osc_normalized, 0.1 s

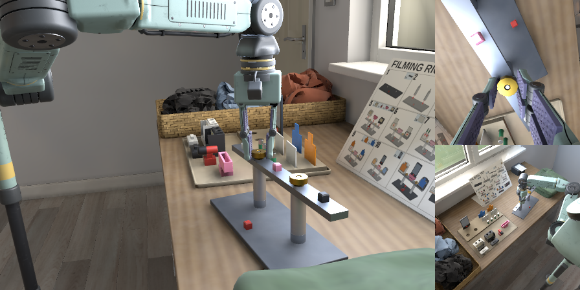R 680 -198 135, -1 0 -100, -93 36 1, 28. Base. Camera 464 -927 376, 17 94 -29, 98 -20 -5

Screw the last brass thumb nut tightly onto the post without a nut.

[0.001, 0.002, 0.006, 0.000, 0.000, 0.000, 0.26, 0.000, 0.000, 0.000]
